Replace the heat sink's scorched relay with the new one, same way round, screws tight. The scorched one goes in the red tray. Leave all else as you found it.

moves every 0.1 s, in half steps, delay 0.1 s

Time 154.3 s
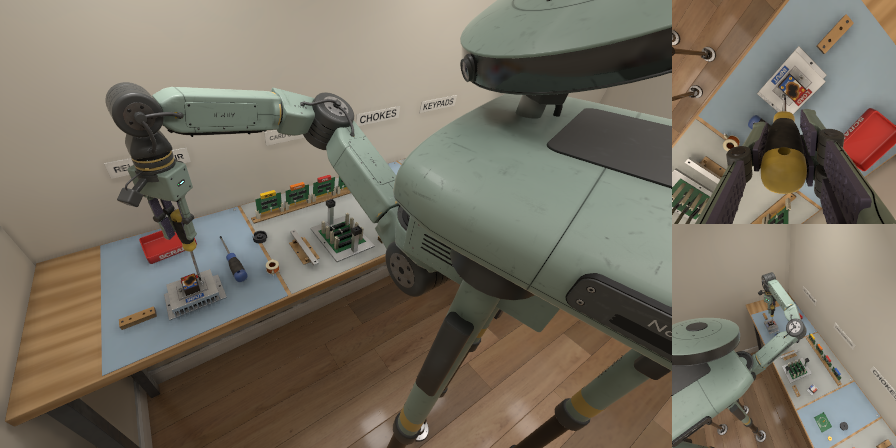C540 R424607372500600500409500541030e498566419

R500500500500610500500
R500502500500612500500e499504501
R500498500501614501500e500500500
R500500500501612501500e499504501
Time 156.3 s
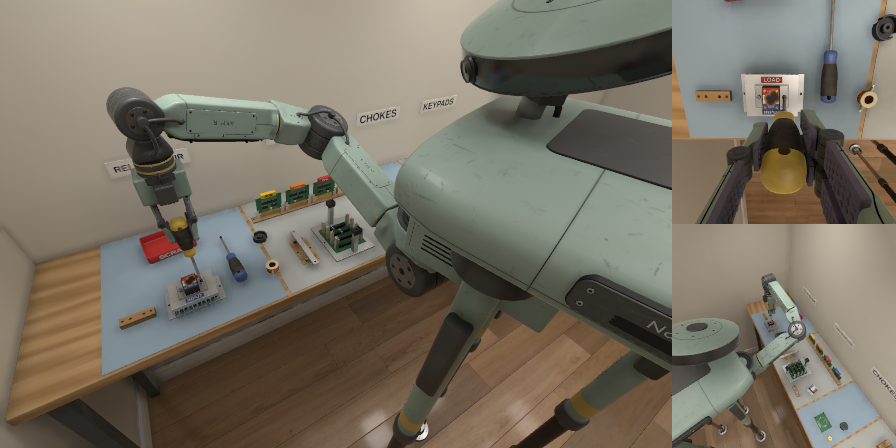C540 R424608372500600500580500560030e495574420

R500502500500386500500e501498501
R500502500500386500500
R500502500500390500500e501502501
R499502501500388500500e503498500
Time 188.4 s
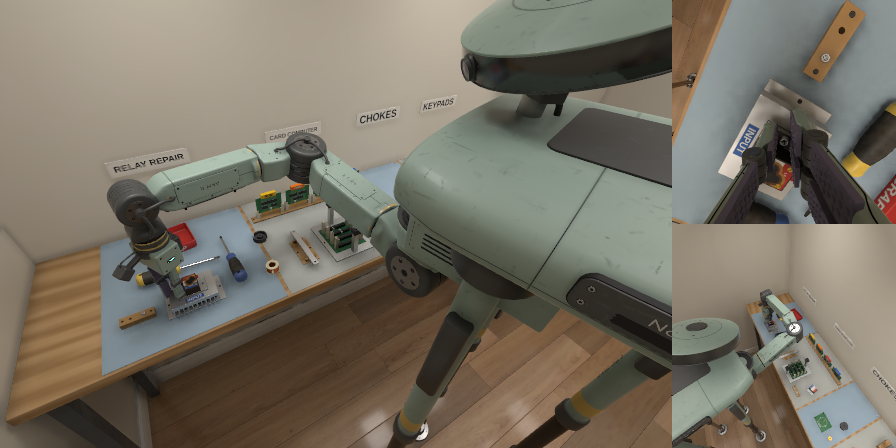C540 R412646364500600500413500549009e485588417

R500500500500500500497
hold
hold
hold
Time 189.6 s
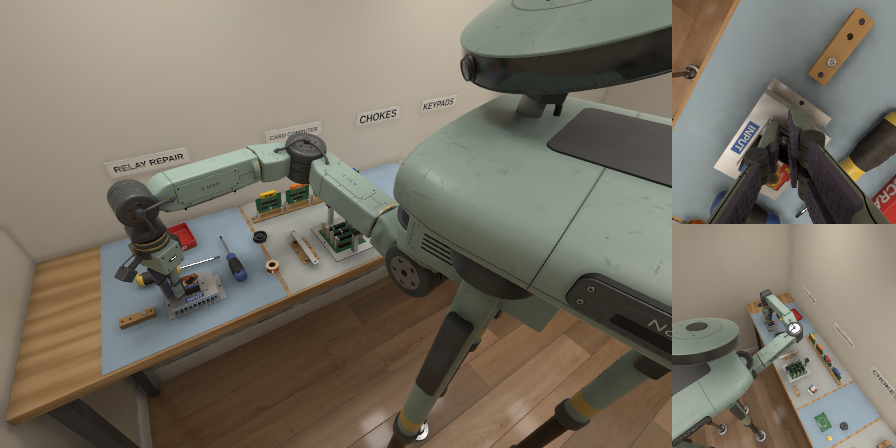C540 R412646364500600500409500541007e485589417

R500496500500500500500
R500496500500508500500
R500498500500514500500
R499500501500518500500
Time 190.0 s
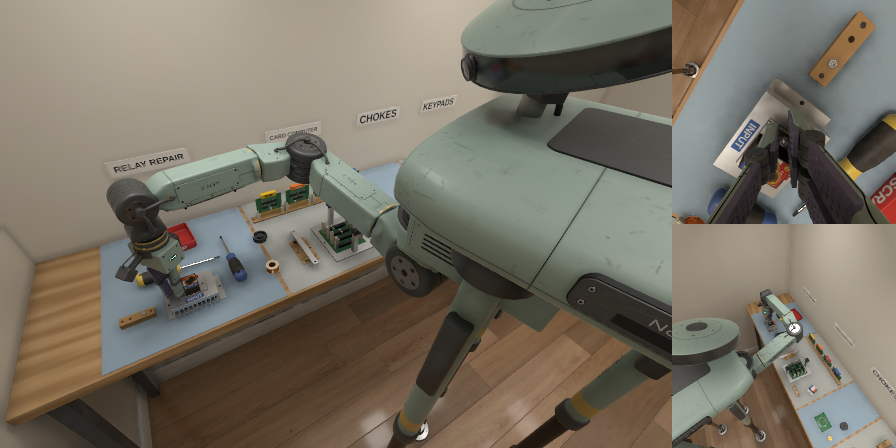C540 R412645364499600500408499540008e485588417

R499498501500516500500
R500498500500508500500
R500500500500504500500
hold
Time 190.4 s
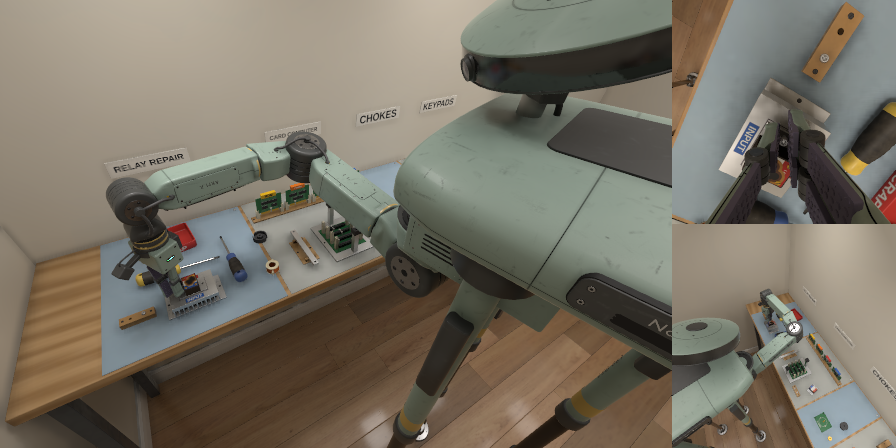C540 R412645364500600500413500549008e485588417

hold
R500498500
R500496500
R500486500
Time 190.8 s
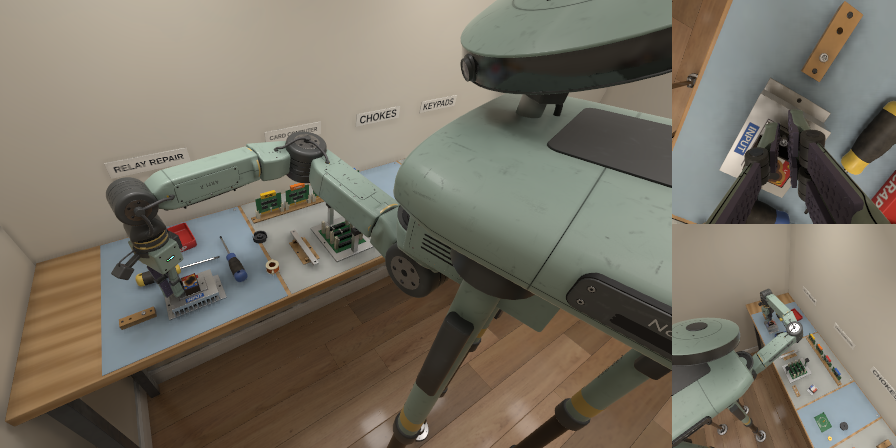C540 R412644364500600500413500550008e485588417

R499476499
R491464494
R479458485
R456464471
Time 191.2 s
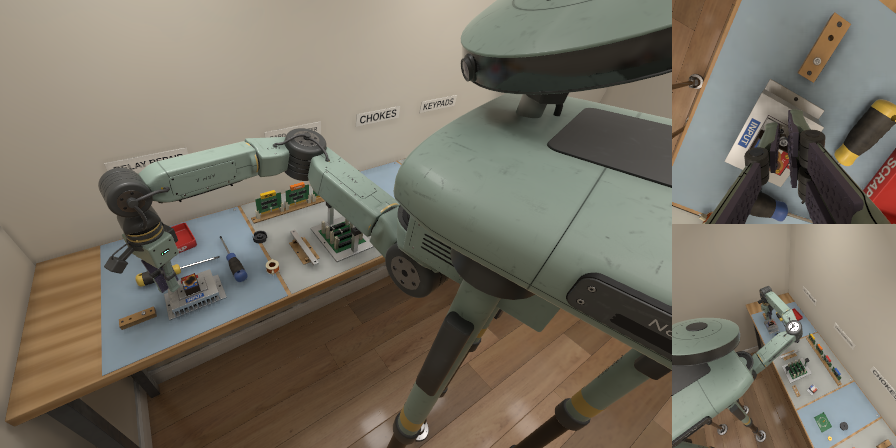C540 R411638363500600500413500550008e485585416

R433478457
R420492447
R420504447
R435520458
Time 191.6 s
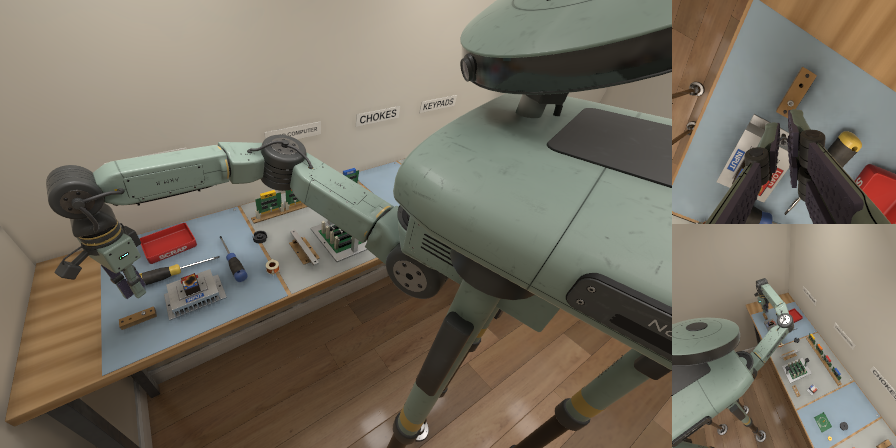C540 R396634353500600500413500550008e474584403

R456536474
R477548486
R491552494
R499542501
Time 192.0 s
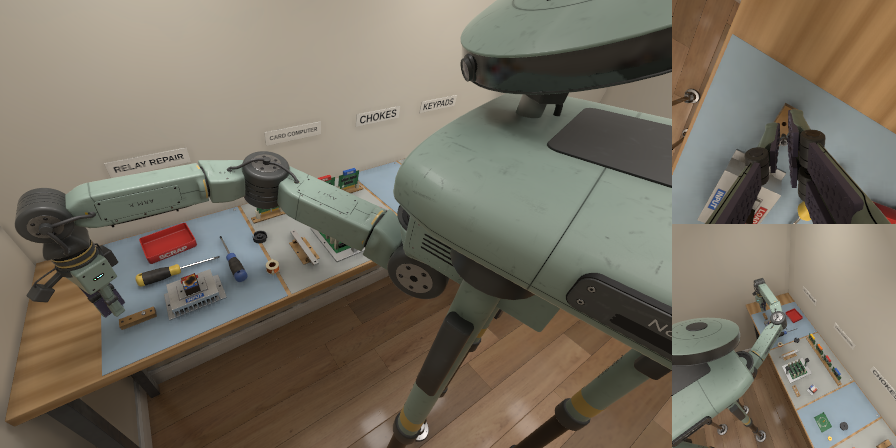C540 R388642348500600500413500550008e466588392

R500526503
R501512501
hold
hold
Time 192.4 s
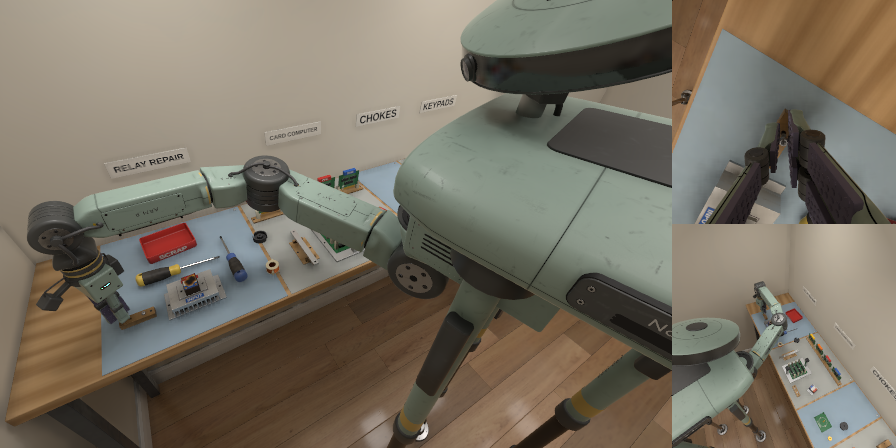C540 R388647348500600500413500550008e466591393

R500502500
hold
R500506500
R500510500
R500510500
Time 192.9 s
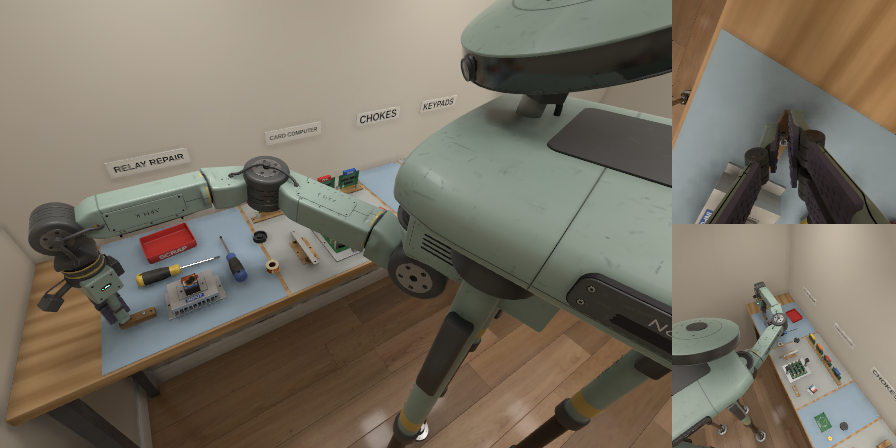C540 R388648348500600500413500550008e466591393

R500506500
hold
hold
R500504500
R500506500
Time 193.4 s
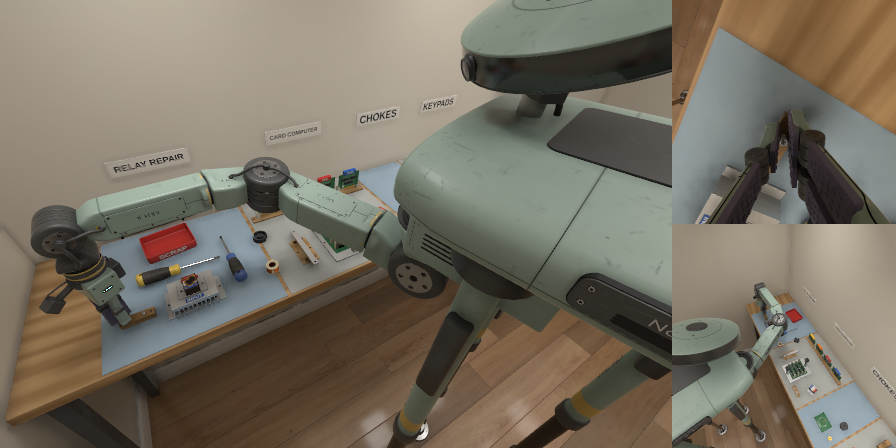C540 R388650348500600500413500550008e466592393

R500506500
R500506500
hold
R500502500500500500505
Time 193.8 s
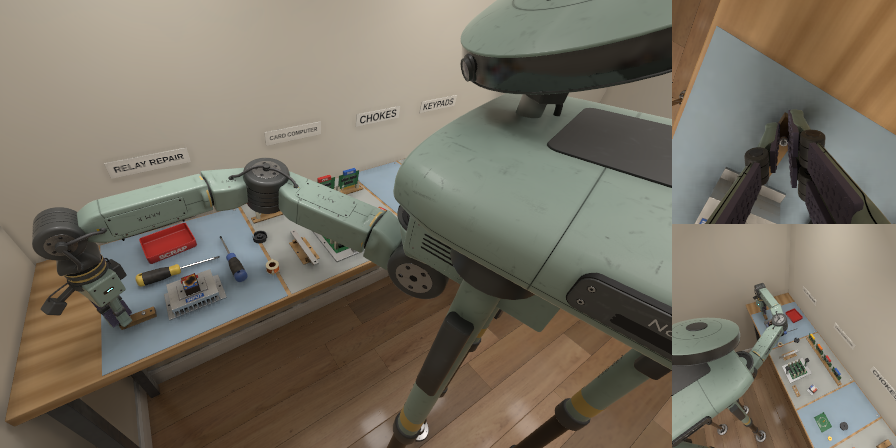C540 R388651348500600500413500550008e466593393

hold
hold
hold
hold
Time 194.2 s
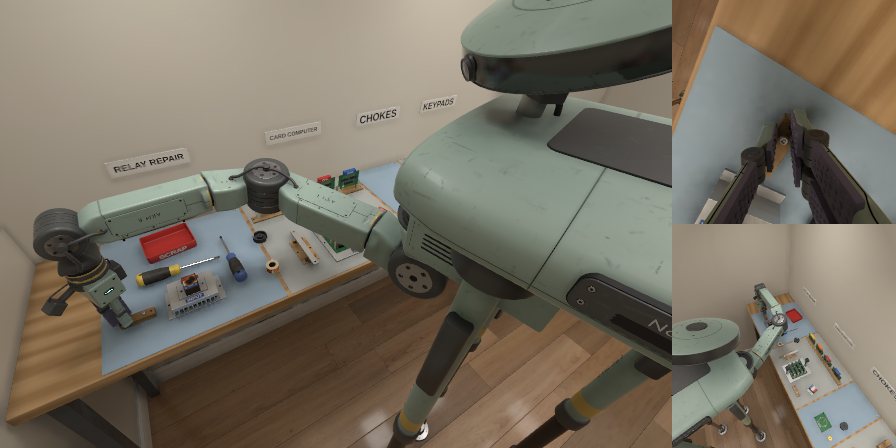C540 R388651348500600500413500550013e466593393

hold
R500494500
R500486500
R500468500
R501450501500498500539
R513438507501488501500
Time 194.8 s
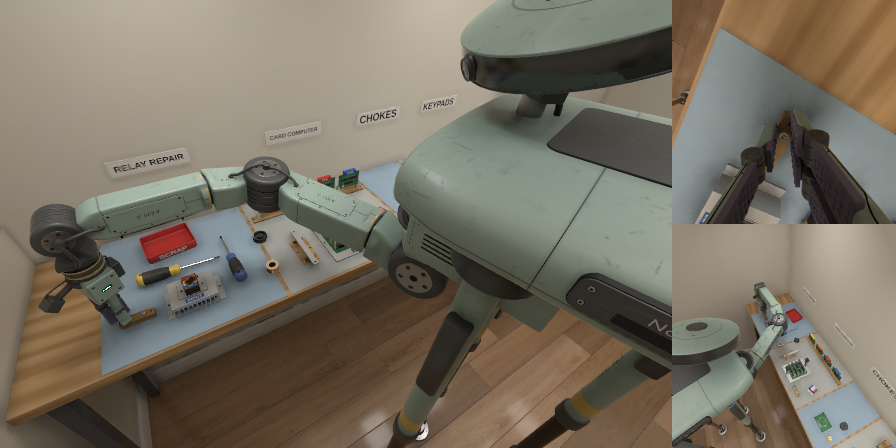C540 R388648348500600500413500550013e466591393

R528440517504474501500
R550458532509454503500
R566480545511436503500
R577494550511426500500
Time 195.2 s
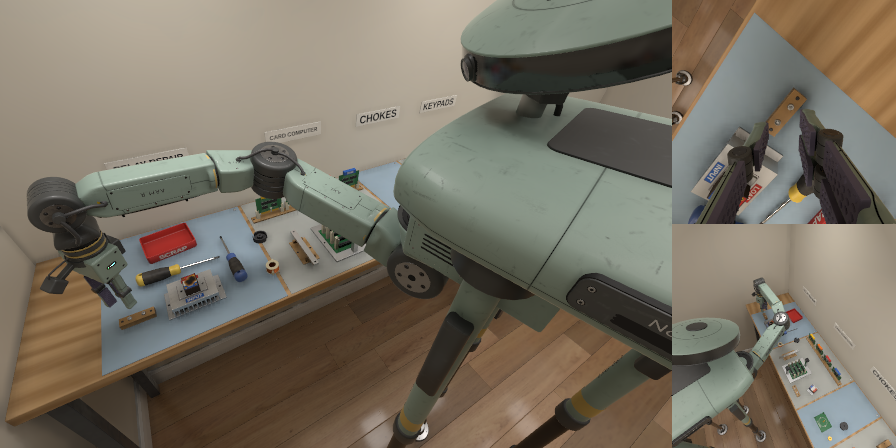C540 R394636352497600503405496531034e471584399

R583500553514422497500
R578500552517426497500
R570500546514434497500
R551500533510450496500
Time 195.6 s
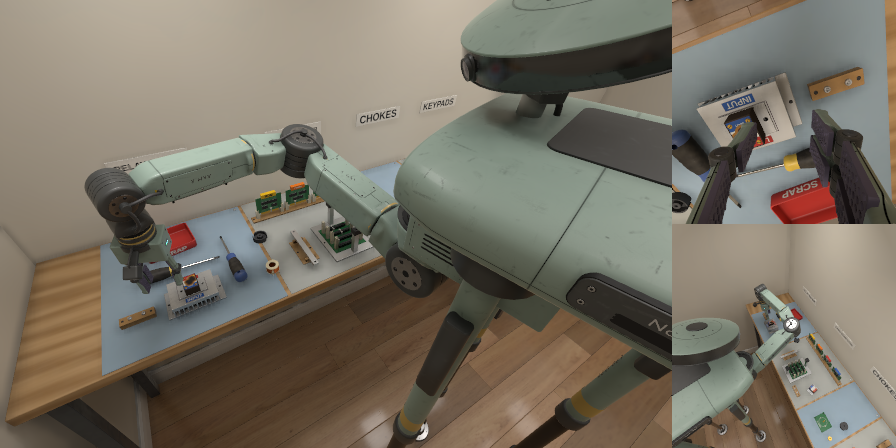C540 R411635363492599512403495474052e484581414

R531502519507470496500
R516502510504486496500
hold
hold
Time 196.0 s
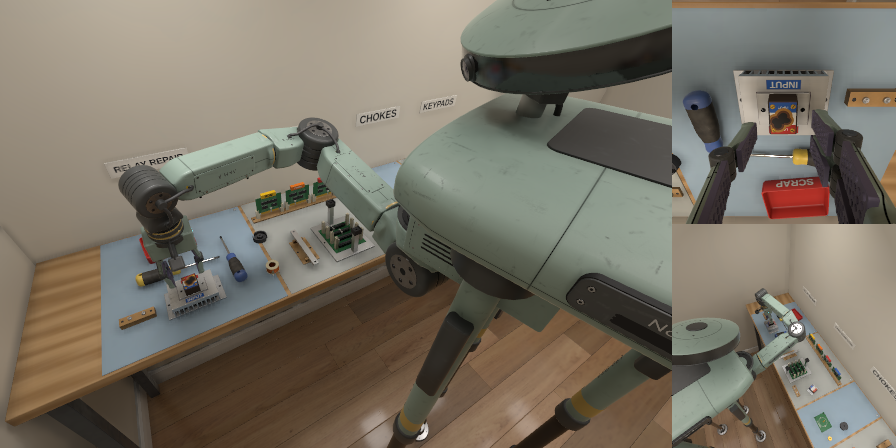C540 R419635368490598515414499450052e491581420

R499500499500500500500
hold
R500504500
R500510500
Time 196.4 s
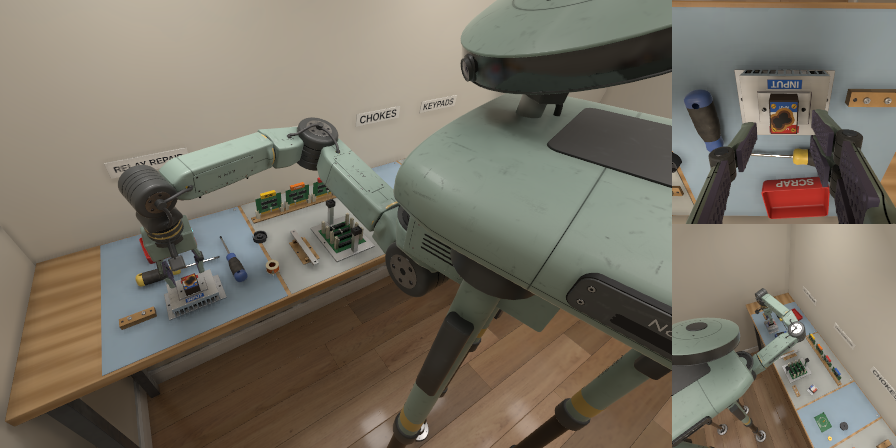C540 R419635368491598515414500449052e491581420

R500520500
R500528500
R499530501
R499528501
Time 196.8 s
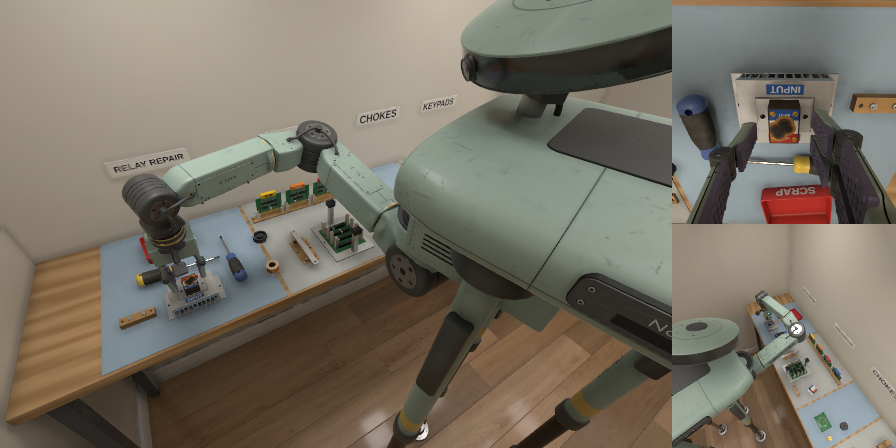C540 R419640368491598515414500449052e491582421

R500522500
R500514500
R500506500
hold
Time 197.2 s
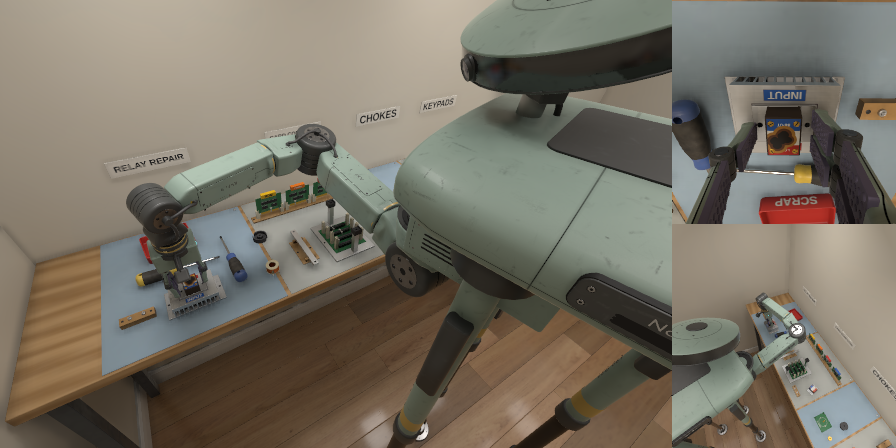C540 R419644368491598515414500450052e490585421

R500500500500500500474
hold
hold
hold
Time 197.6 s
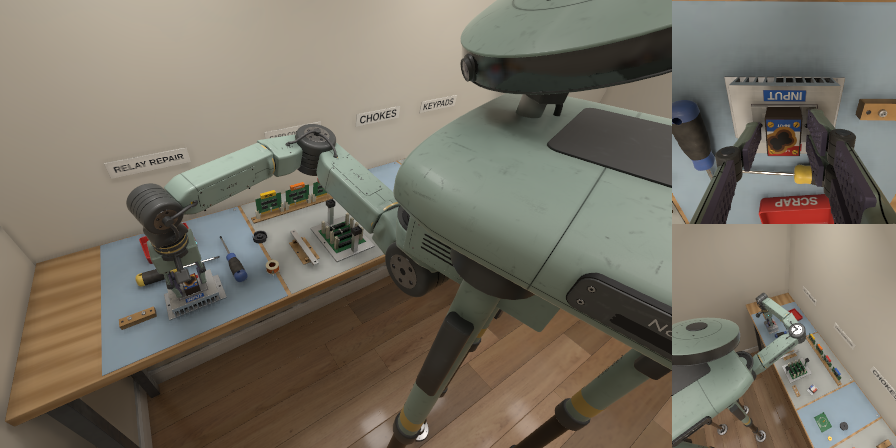C540 R419644368491598515414500450040e490585421

hold
hold
hold
R500500500500500500493
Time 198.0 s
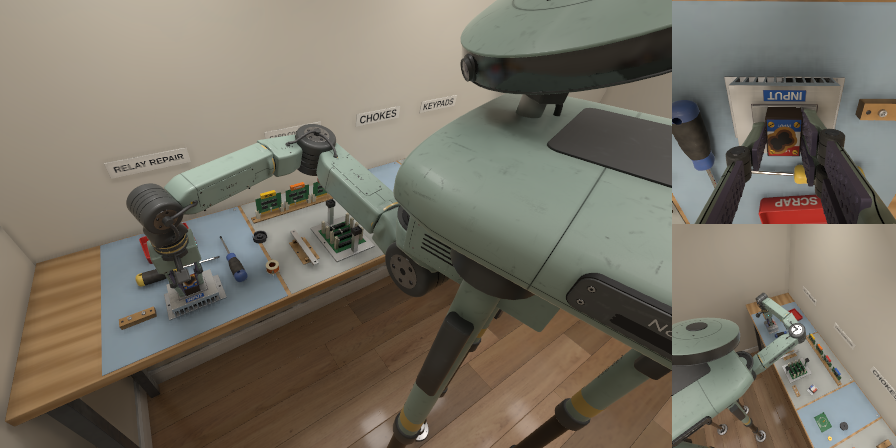C540 R419644368491598515414500450031e490585421

R500500500500500500504
hold
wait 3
R500492500
R499484501
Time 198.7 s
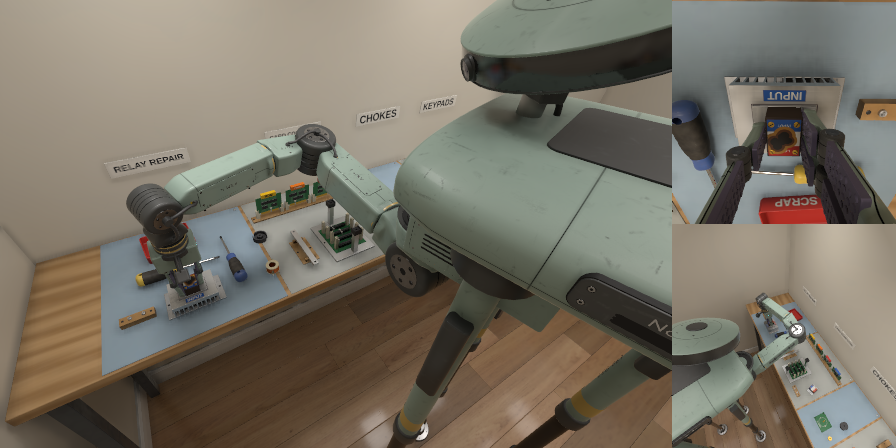C540 R419644368491598515414500450031e490585421

R489474514e501500501
R478468531e500500500
R460476556e504494501
R443486576e499500499
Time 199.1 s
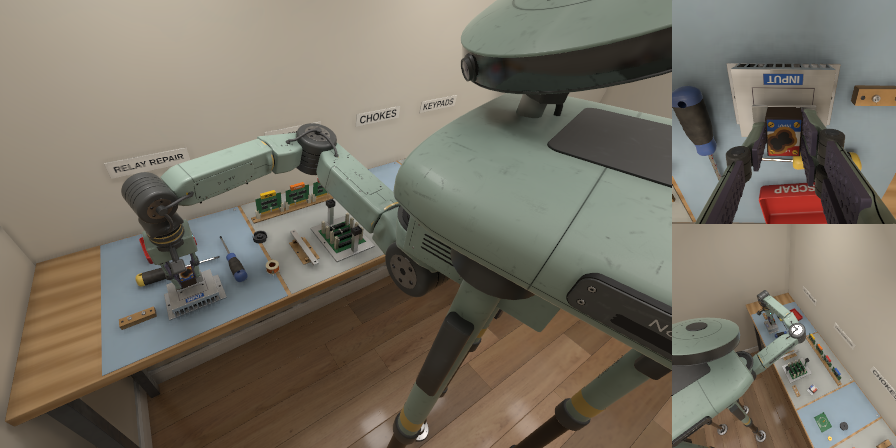C540 R416639372491598515414500450031e491584421

R434494587
R432498590
R429500593
R430500588
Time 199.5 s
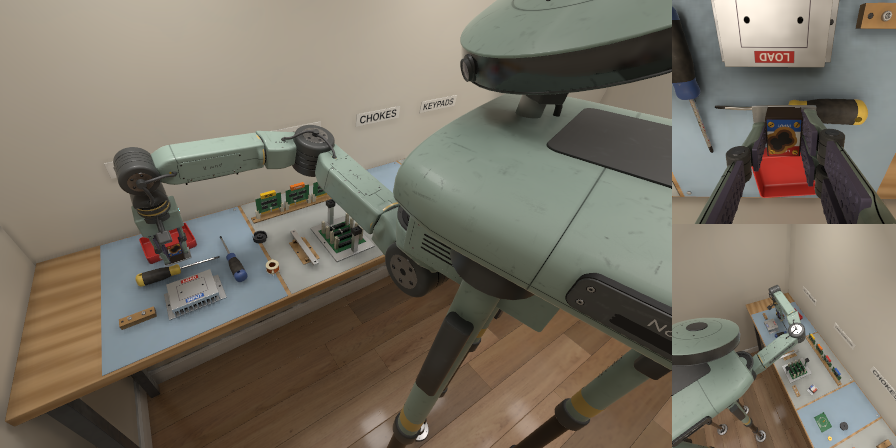C540 R403637390492599515414500450031e489585420

R434504584
R446508570
R464512548
R479512524
